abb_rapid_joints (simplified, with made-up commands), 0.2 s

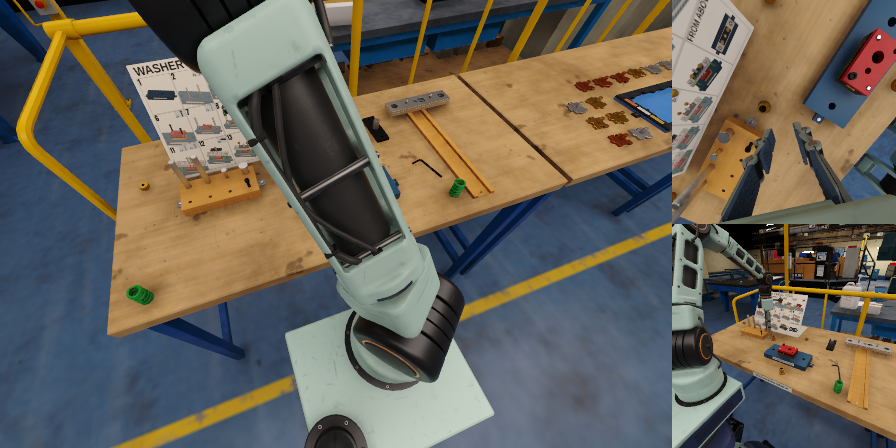R joints -38 29 -37 103 22 55 35, 503 80 122, 0 1 -100, -69 -73 -1, 34. Torso joints 383. Base. Camera -15 111 625, 50 -18 -85, -34 -94 0
MoveAbsJ [-38.3,29.5,-37.4,103.0,21.9,54.8,35.2], v10, fine, tool0;
g_MoveTo 34.1;
Set_torso [382.8];
Set_base [0.0,0.0,0.0];

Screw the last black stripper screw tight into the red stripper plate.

MoveAbsJ [-37.0,30.6,-32.7,99.3,19.9,55.8,24.4], v150, fine, tool0;
